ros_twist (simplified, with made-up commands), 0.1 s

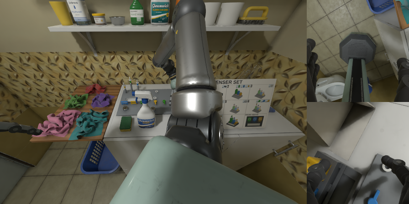R 171 -633 963, -63 13 -76, 44 87 -21, 84, tips 0 -56 145, 23 102 130, 0 46 146, -23 102 129. L 484 29 1132, 0 0 -100, 0 -100 0, 126, tips 0 76 145, 23 -74 147, 0 -74 147, -23 -74 147. Base. Head -61 42. Camera 94 -75 1405, 36 -64 -68, -87 -49 0

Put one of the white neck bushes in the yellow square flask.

right_twist: {linear: {x: 0.034, y: 0.201, z: -0.044}, angular: {x: 0.20, y: -0.05, z: 0.66}}
right_gripper: {position: 0.066}
right_thumb: {thumb_x: 0.000, thumb_y: 0.026, thumb_z: 0.000}
right_index: {index_x: 0.000, index_y: 0.000, index_z: 0.000}
right_middle: {middle_x: 0.000, middle_y: -0.033, middle_z: -0.046}
right_ring: {ring_x: 0.000, ring_y: 0.000, ring_z: 0.000}
left_twist: {linear: {x: 0.000, y: 0.000, z: 0.000}, angular: {x: 0.00, y: 0.00, z: 0.00}}
left_gripper: {position: 0.126}
left_thumb: {thumb_x: 0.000, thumb_y: 0.000, thumb_z: 0.000}
left_index: {index_x: 0.000, index_y: 0.000, index_z: 0.000}
left_middle: {middle_x: 0.000, middle_y: 0.000, middle_z: 0.000}
left_ring: {ring_x: 0.000, ring_y: 0.000, ring_z: 0.000}
cmd_vel: {linear: {x: 0.000, y: 0.000}, angular: {z: 0.00}}
head: {pan: 0.00, tilt: 0.00}
